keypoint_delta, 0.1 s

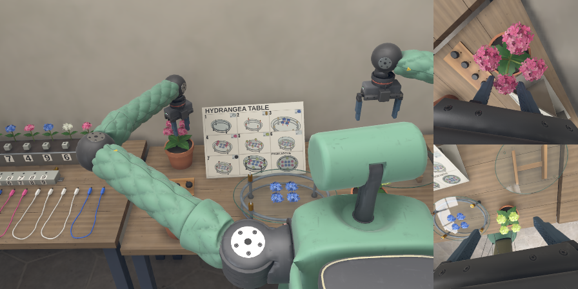R 478 786 1183, 0 100 0, 100 0 -1, 110. L -216 969 1433, 0 100 0, 77 0 63, 47. Camera 1168, -4 59 81, 100 7 0

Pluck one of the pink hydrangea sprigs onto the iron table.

R500500500500500500500500500 L500496500496501498503501503
